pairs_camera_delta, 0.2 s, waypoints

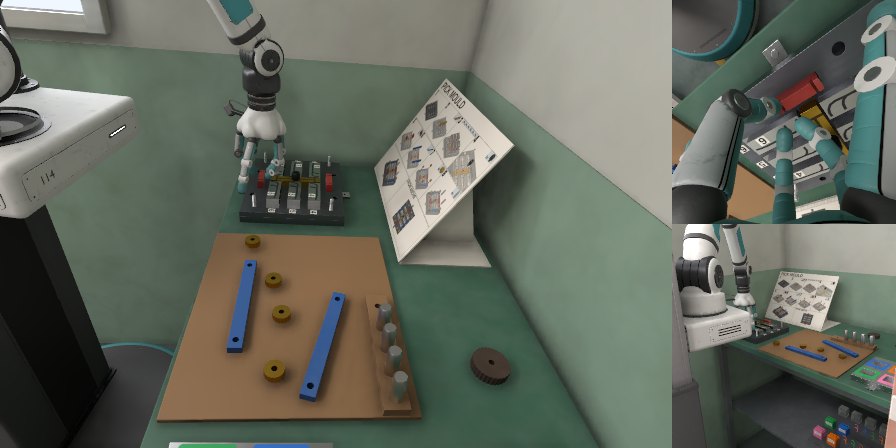R -174 -127 928, -10 83 55, 99 6 9, 23, tips 0 -18 146, 99 -32 140, 11 16 147, -12 17 147, -95 -31 143. Base. Camera 502, 8 -82 -56

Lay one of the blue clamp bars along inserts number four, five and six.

position x=+3 y=+14 z=-47 rotation rx=+0.2 ry=+0.4 rz=-1.4 grip=-2 thumb thumb_x=+0 thumb_y=-1 thumb_z=+0 index index_x=+11 index_y=-4 index_z=-9 middle middle_x=+0 middle_y=-2 middle_z=+0 ring ring_x=+1 ring_y=-1 ring_z=+0 little little_x=-13 little_y=-4 little_z=-9 | base forward=+0 left=+0 turn_left=+0.0
